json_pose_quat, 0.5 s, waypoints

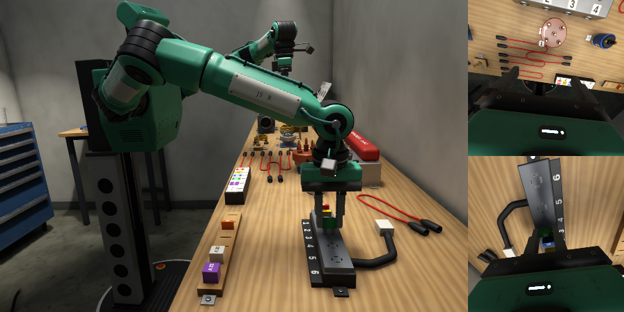R 667 -548 71, 0 0 -100, -100 -1 0, 28. L 589 19 296, 0 0 -100, 0 -100 0, 110. Base. Camera 580 -1149 377, -16 95 -26, 99 15 -7
{"right": {"position": [0.667, -0.548, 0.071], "rotation": [0.001, 0.710, -0.705, -0.002], "gripper": 0.028}, "left": {"position": [0.589, 0.019, 0.296], "rotation": [0.001, -1.000, 0.000, 0.001], "gripper": 0.110}, "base": [0.000, 0.000, 0.000]}

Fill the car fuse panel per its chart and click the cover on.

{"right": {"position": [0.666, -0.547, 0.046], "rotation": [0.002, 0.709, -0.705, 0.003], "gripper": 0.000}, "left": {"position": [0.589, 0.019, 0.297]}}
